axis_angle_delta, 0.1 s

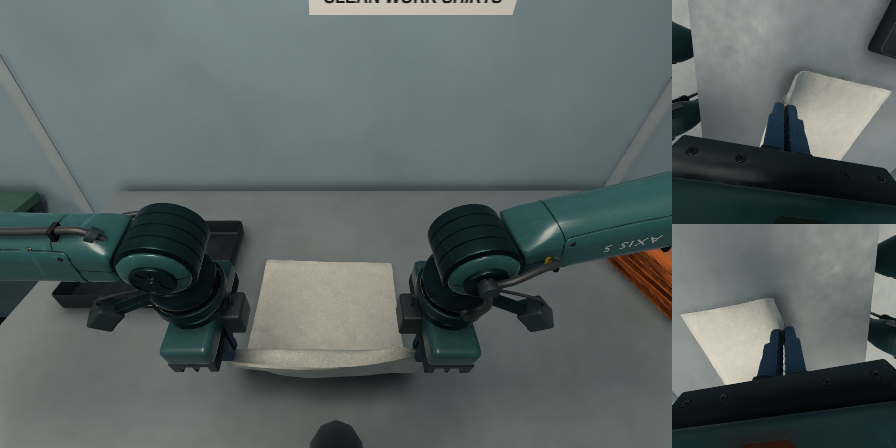R 340 -114 981, 12 0 -99, -99 0 -12, 5. L 341 144 981, 12 -1 -99, 99 1 12, 4. Base. Head 0 40. Camera 114 0 1384, 77 0 -64, 0 -100 0

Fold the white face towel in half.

right position: 2.8 0.0 1.3; rotation: 0.00 -1.00 0.00 1.5; gripper: 0.6
left position: 2.8 -0.1 1.4; rotation: 0.00 -1.00 0.00 2.0; gripper: 0.6
base: 0.0 0.0 0.0
